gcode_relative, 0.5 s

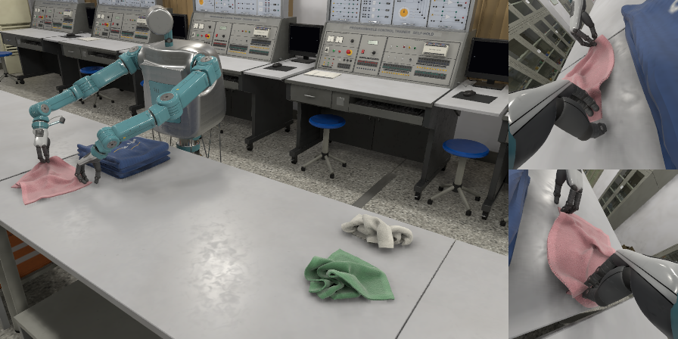R 673 -196 839, 0 0 -100, 70 71 0, 0, tips 14 34 124, 21 48 125, 4 47 124. L 654 89 816, 1 -2 -100, -50 87 -3, 27, tips 15 -26 124, 21 -68 125, 4 -68 125. Base. Camera 1540 1559 1598, -73 -53 -42, -59 81 0

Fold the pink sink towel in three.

T1 G91 G1 X-0.3 Y-48.0 Z0.1
T2 G91 G1 X0.0 Y0.0 Z0.0 A0.0 B0.0 C0.0 S28.4
T2 M100 (middle) 1.1 0.5 -0.5
